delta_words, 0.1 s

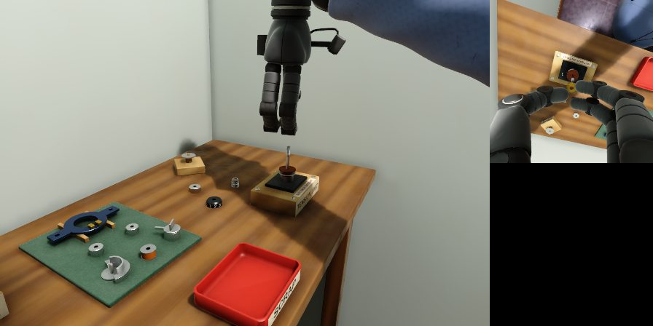R 68 160 564, -1 100 1, -29 1 -96, 5, tips 0 -16 159, 15 15 161, -15 9 159. Base. Camera 289, 0 37 93, 100 -1 0

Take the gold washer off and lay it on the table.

R left 9 up 1 away 22 cw 1 close 5t500503498i500494497m500500500
